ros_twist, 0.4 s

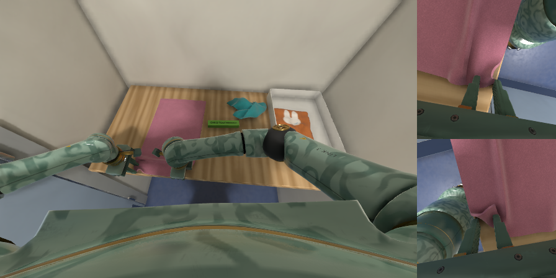R 311 104 28, 5 8 -100, 99 -12 4, 24. L 331 312 23, 3 -10 -99, -99 11 -4, 24. Base. Camera 108 -2 640, 50 -2 -87, -3 -100 0

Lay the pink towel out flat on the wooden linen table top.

right_twist: {linear: {x: -0.004, y: -0.002, z: 0.040}, angular: {x: 0.00, y: 0.04, z: 0.00}}
right_gripper: {position: 0.024}
left_twist: {linear: {x: -0.004, y: 0.003, z: 0.042}, angular: {x: 0.01, y: 0.05, z: 0.00}}
left_gripper: {position: 0.024}
cmd_vel: {linear: {x: 0.000, y: 0.000}, angular: {z: 0.000}}
